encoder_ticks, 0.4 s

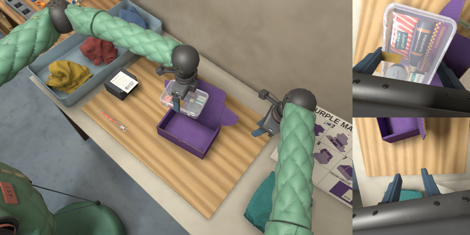R joints 88 52 -86 82 106 -91 -72, 864 -371 262, -16 28 -95, 97 24 -10, 40. L joints 88 18 -85 95 88 -94 5, 763 -101 280, 0 0 -100, 95 32 0, 106. Torso joints 701. Base. Camera 376 -477 1108, 32 35 -88, 72 -69 -1
3046,2636,1065,2982,3259,1012,1227,40,3055,2257,1078,3127,3051,978,2102,106,701,0,0,2048

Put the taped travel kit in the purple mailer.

3047,2637,1065,2983,3259,1011,1228,40,3026,2249,1057,3131,3023,1007,2078,101,701,0,0,2048
